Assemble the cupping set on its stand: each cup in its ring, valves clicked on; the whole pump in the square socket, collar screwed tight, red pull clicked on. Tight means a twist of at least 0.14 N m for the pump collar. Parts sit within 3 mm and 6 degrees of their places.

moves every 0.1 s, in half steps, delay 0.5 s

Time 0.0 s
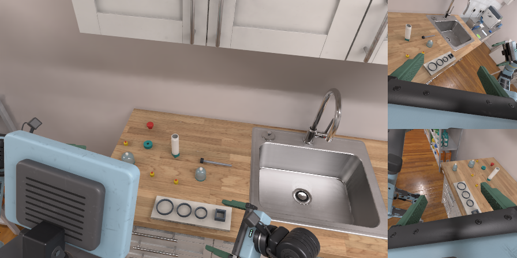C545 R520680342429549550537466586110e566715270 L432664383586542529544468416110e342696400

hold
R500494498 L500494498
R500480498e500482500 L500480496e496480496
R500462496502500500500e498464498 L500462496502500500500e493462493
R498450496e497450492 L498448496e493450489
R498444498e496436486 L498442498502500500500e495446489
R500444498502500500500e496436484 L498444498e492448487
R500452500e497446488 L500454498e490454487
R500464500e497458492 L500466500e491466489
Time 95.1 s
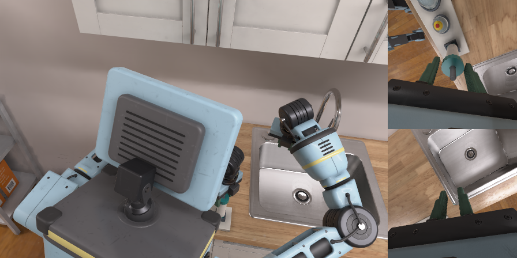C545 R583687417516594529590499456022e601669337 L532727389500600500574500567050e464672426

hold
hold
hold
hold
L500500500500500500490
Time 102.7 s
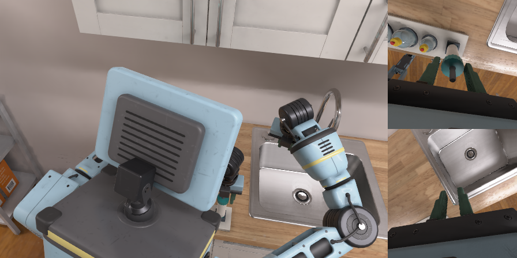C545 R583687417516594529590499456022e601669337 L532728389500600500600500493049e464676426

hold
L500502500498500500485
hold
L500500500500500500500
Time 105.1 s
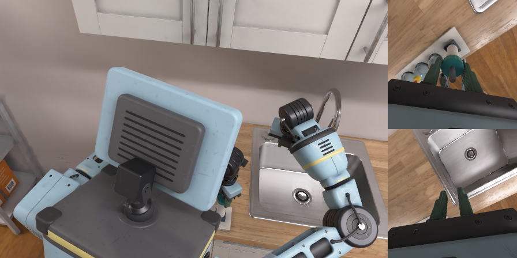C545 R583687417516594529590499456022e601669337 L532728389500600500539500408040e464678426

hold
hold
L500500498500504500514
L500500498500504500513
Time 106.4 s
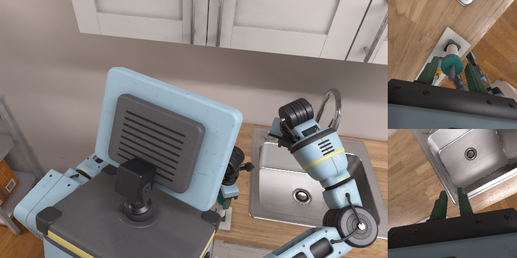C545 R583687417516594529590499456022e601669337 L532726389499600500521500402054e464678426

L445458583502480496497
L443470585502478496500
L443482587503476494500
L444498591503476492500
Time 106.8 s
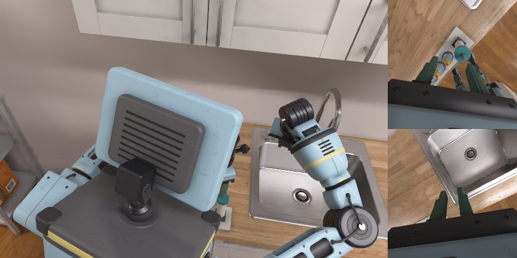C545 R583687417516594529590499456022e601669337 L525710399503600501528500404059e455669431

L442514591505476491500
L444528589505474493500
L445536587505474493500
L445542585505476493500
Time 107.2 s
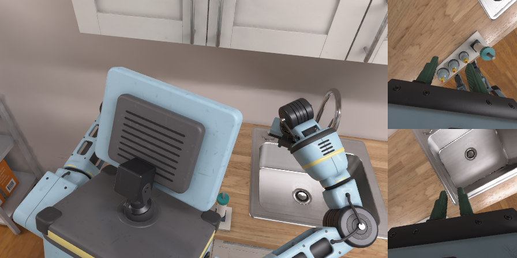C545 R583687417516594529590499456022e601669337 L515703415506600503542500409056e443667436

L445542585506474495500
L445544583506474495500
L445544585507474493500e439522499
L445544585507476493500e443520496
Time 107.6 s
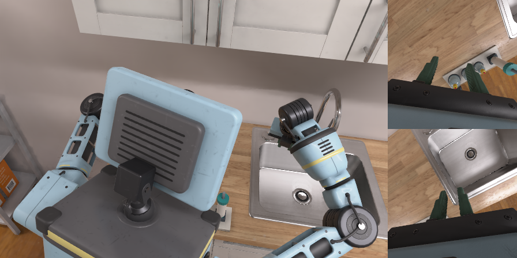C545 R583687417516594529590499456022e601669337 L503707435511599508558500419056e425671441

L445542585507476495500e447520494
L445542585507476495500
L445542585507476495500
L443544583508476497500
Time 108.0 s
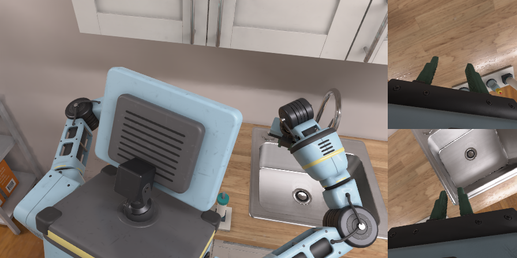C545 R583687417516594529590499456022e601669337 L491716453514598514573499431056e410678443

L443542585508478497500
L443542585508478497500
L443542583508480497500
L445542581508482497500
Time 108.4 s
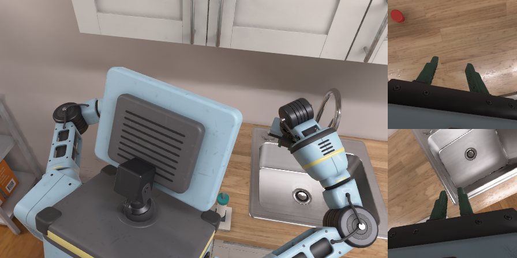C545 R583687417516594529590499456022e601669337 L478727474514596522585499448056e396684441

L446540579506484497500
L455534567506486499500
L466526552504490500500
L480516533502494500500
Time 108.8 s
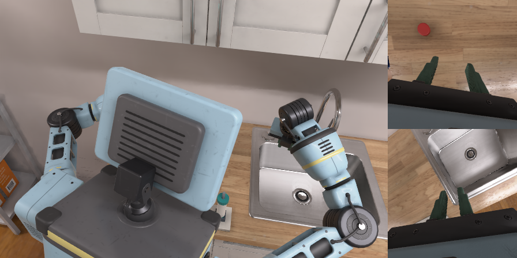C545 R583687417516594529590499456022e601669337 L465736492512595529593500463056e390688440

L491506513502498500500
hold
hold
hold
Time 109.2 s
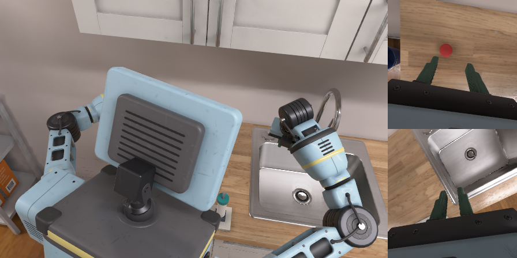C545 R583687417516594529590499456022e601669337 L456744506510594534596500472056e390691440

L500518504
L501538510500498500500e510508503
L501550512
L502548514500498500500
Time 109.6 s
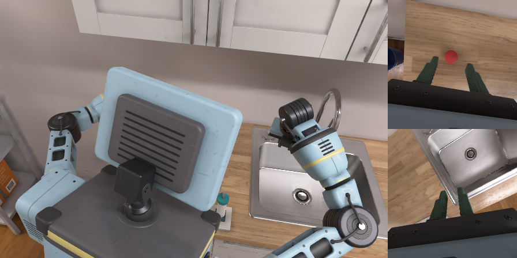C545 R583687417516594529590499456022e600669337 L454745509510593534596500473056e390692440

L501542512
L503530512
L501516508
hold
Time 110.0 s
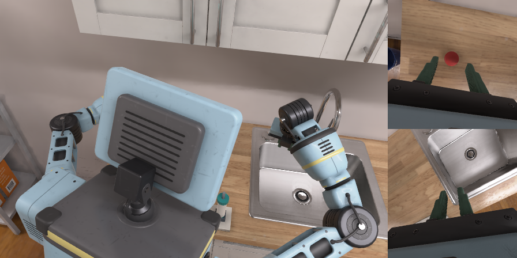C545 R583687417516594529590499456022e601669337 L455750510509593534597500474056e391693440

hold
L500500500500500500468
L500500500
hold
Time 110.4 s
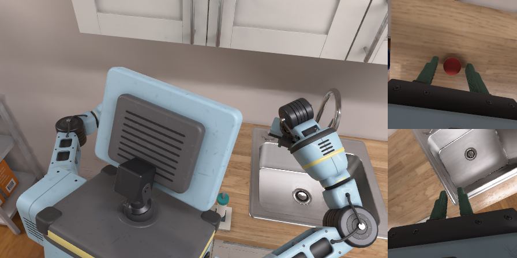C545 R583687417516594529590499456022e601669337 L455759513509594534597500475056e395697441

hold
hold
hold
L502496498
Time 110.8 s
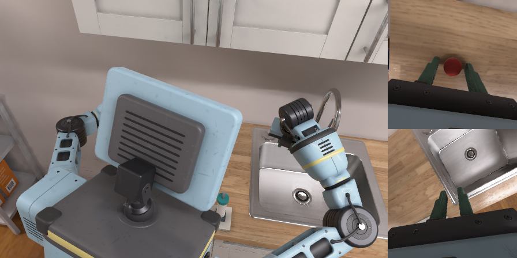C545 R583687417516594529590499456022e601669337 L455759513509593534597500475045e395697441

L505482491500502500500
L512466481500504500500
L524464459500506500500
L535470440500510500500
L546470422500516500500
L553468414498518500500
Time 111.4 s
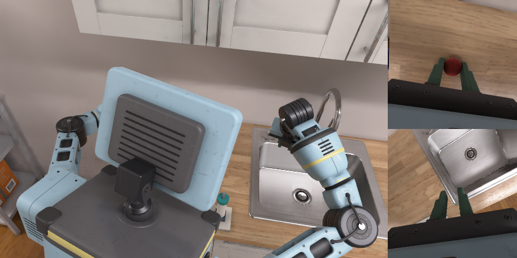C545 R583687417516594529590499456022e601669337 L455759512509594534597500475032e395697441

L554468409498520500500
L556468407498522500500e502482502
L556468407500524500500
L556468407498526500500
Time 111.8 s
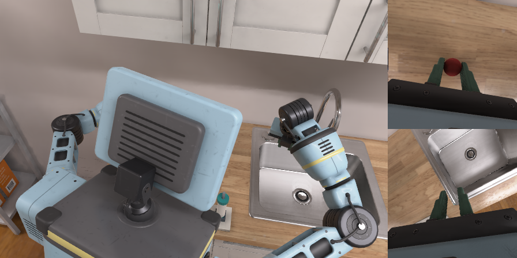C545 R583687417516594529590499456022e601669337 L461751502511593534595500468032e391694440

L556466407498526500500
L554466407498526500500
L554466407500526500500
L556466409500526500500e537480510
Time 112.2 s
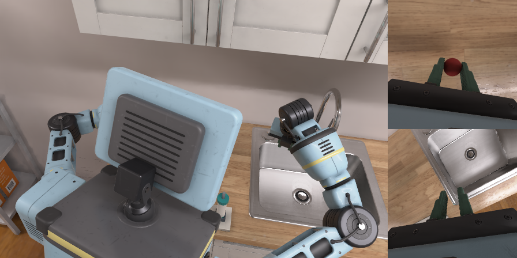C545 R583687417516594529590499456022e600669337 L473743482516593532589500454032e391691440

L556468407498528500500e545478509
L554468407498528500500e549480507
L554464407500526500500
L554466407500526500500
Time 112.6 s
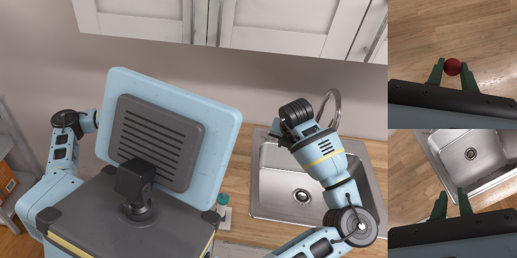C545 R583687417516594529590499456022e601669337 L483737464522593529579500439032e394689441

L554468407498526500500
L554466407498526500500
L554466407500524500500
L554466407500524500500e577470489
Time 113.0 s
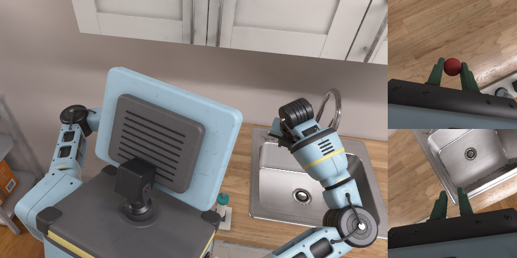C545 R583687417516594529590499456022e600669337 L496728442528593523564500423032e407684443

L554466407500522500500e579468485
L552468408500520500500e580472479
L550468410500518500500e578474475
L549468416500516498500
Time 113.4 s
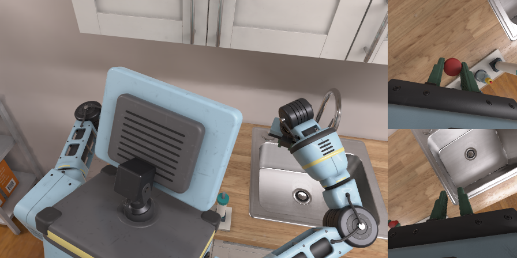C545 R583687417516594529590499456022e600669337 L507721421531594517547500412032e423679443

L539476433498514500500
L527482453498510500500
L513490476
L503498492
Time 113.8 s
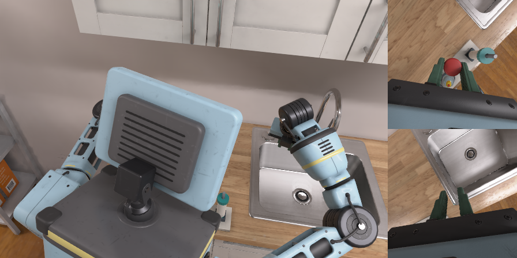C545 R583687417516594529590499456022e601669337 L517715404533594513534501406032e436674440

L500500500
hold
L502500502
L517502506
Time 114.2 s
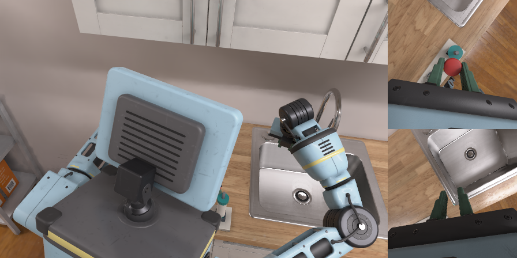C545 R583687417516594529590499456022e601669337 L526709389534594509525500403032e449670434

L531506511
L531514509
L521518508
L511522505502500498500
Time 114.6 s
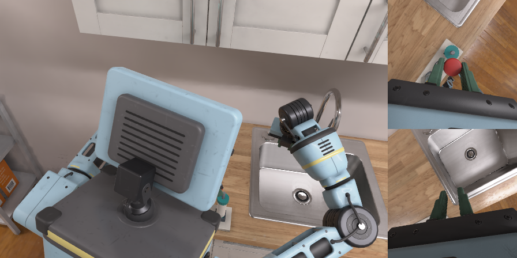C545 R583687417516594529590499456022e601669337 L526709388534594508524500403032e450670433

L502522502
L500520498
L500520500
L500520500
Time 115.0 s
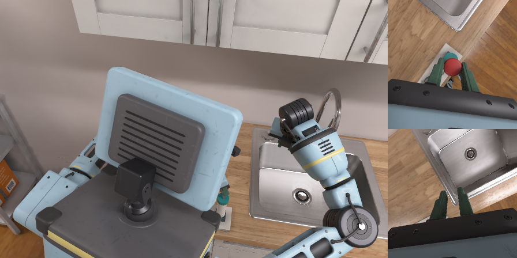C545 R583687417516594529590499456022e601669337 L532711390534594508524500403032e453671432

L500518500
L498514500
hold
L500506502
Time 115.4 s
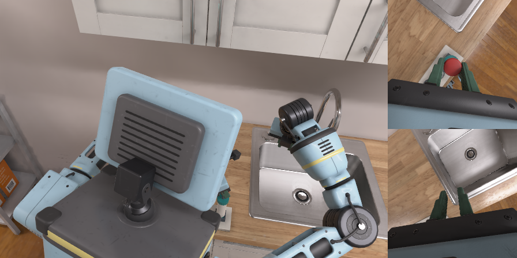C545 R583687417516594529590499456022e601669337 L533716390535593509524500403032e453674433

L500500502
L500498500
hold
hold
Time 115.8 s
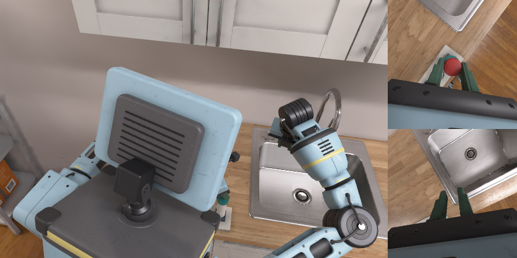C545 R583687417516594529590499456022e600669337 L533717390536593509524500403032e453675433

hold
hold
L500500500500500500514
hold
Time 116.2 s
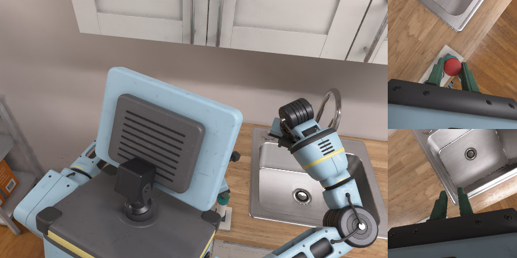C545 R583687417516594529590499456022e601669337 L533717390535593509524500403032e453675433

hold
hold
L500496502
L498478502
L496458504
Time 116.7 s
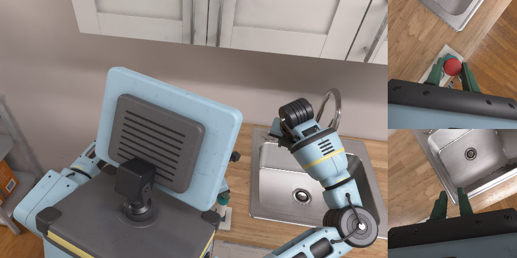C545 R583687417516594529590499456022e601669337 L533717390535593509524500403046e453674433

L490436515500494502500
L483424526498490502500
L472428539498486502500
L466450552500482502500
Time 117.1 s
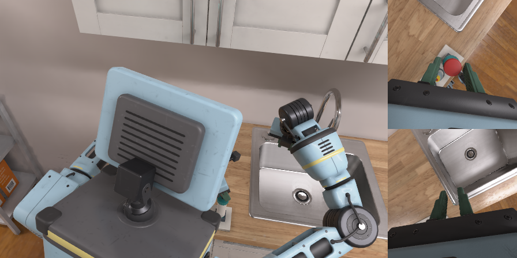C545 R583687417516594529590499456022e601669337 L533715390535593509524500403046e453674433

L460490559500480502500
L459528561498480502500
L455554563498480502500
L455562565498482502500
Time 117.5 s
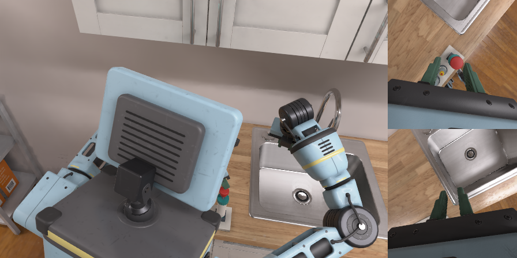C545 R583687417516594529590499456022e601669337 L529700396533594510531500405046e449666433

L457564563500484502500
L460560559500486502500
L467548546500490502500e457522511
L476534533500494502500
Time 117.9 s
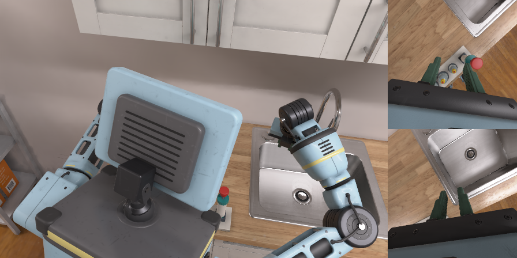C545 R583687417516594529590499456022e601669337 L520704409530594515545500411046e438669438

L488516517500496500500
L496506504
hold
hold
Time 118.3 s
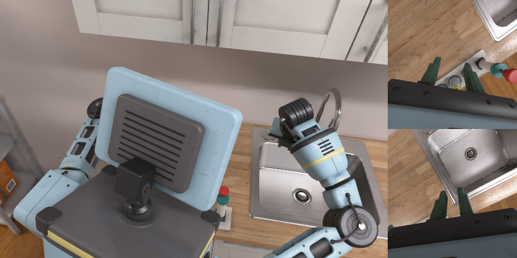C545 R583687417516594529590499456022e601669337 L512715420527595517553500415046e429675441

hold
hold
hold
hold
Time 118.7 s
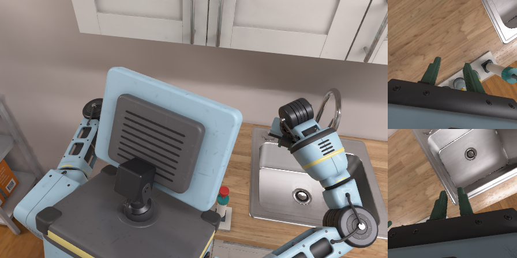C545 R583687417516594529590499456022e601669337 L510718423527595518555500417046e424677442

hold
hold
hold
hold
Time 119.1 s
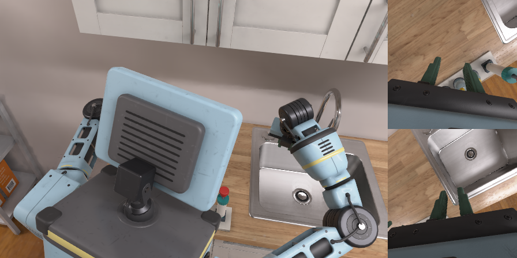C545 R583687417516594529590499456022e601669337 L510718423527595518555500417046e424677442

hold
hold
hold
hold
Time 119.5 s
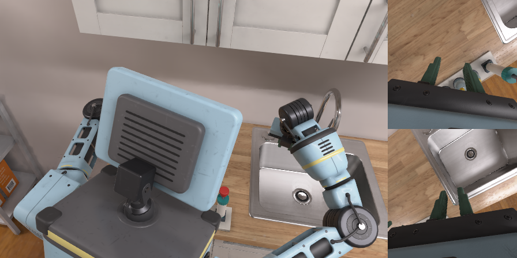C545 R583687417516594529590499456022e601669337 L510718423527595518555500417046e424677442

done
